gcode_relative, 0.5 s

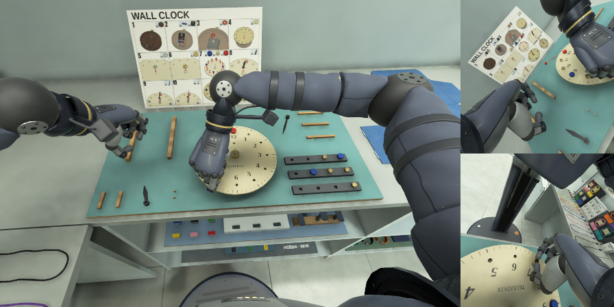R 385 -13 57, 0 0 -100, -87 50 0, 2, tips 18 34 106, 20 57 108, 7 45 63, -10 43 56, -22 41 51. L 455 167 139, 0 0 -100, -88 48 0, 11, tips 17 -29 107, 18 -65 108, 7 -44 74, -10 -41 66, -21 -39 60. Camera 123 -10 518, 59 -8 -80, -13 -99 0

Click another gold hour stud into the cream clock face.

T1 G91 G1 X2.1 Y2.1 Z-8.0 A0.0 B0.0 C0.0 S0.0
T2 G91 G1 X0.0 Y0.0 Z0.0 A0.0 B0.0 C0.0 S11.0
